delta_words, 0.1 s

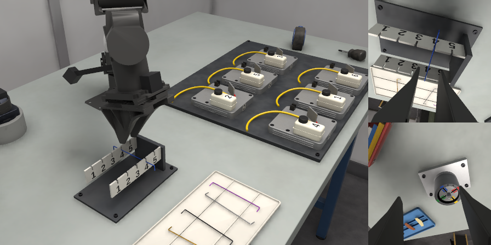R -281 360 225, 4 100 -6, 67 2 75, 75. L -99 388 566, 17 96 -22, 58 8 81, 26. Camera 483, 0 54 84, 100 -1 0

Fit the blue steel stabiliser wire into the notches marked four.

R right 0 L left 13 up 31 away 7 tipnear 1
